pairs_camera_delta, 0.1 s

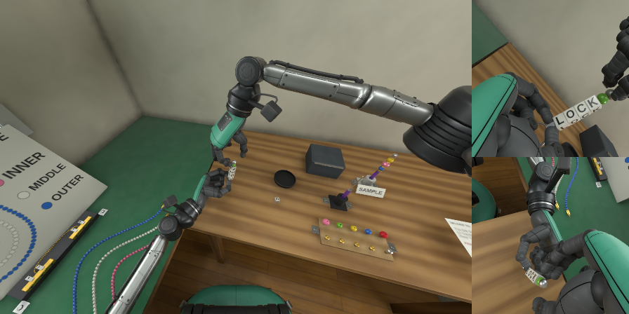R -3 2 446, 27 58 77, -89 45 -3, 30, tips 15 24 125, 23 68 126, 7 69 125, -10 40 66, -22 39 60. L -13 73 516, 97 -19 18, 26 69 -67, 0, tips 18 -36 106, 19 -55 108, 7 -44 67, -10 -42 59, -22 -41 54. Base. Head 0 38. Camera 1280, 0 -69 -72

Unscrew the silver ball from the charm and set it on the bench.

R: position x=-1 y=+0 z=+0 rotation rx=-3.5 ry=+19.1 rz=+18.4 thumb thumb_x=+0 thumb_y=-1 thumb_z=+0 ring ring_x=+0 ring_y=+0 ring_z=+0 little little_x=+0 little_y=+0 little_z=+0 | L: position x=+0 y=+0 z=+0 thumb thumb_x=+0 thumb_y=-3 thumb_z=-2 index index_x=+0 index_y=+3 index_z=-1 middle middle_x=+0 middle_y=+0 middle_z=+0 ring ring_x=+0 ring_y=+0 ring_z=+0 little little_x=+0 little_y=+0 little_z=+0
